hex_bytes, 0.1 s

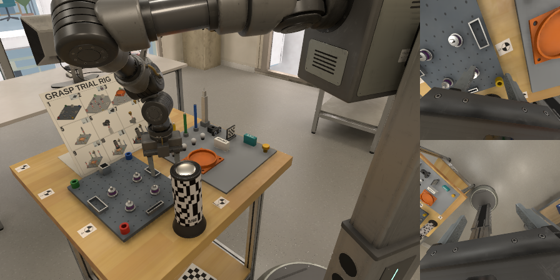R 500 112 985, 0 100 0, 94 0 34, 110. L -143 525 678, 0 100 1, 97 0 23, 63. Base. Camera 601, -1 53 85, 100 1 0

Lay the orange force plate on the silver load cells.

80080080080080080000088B8E380E7FA81772B0F9800800800
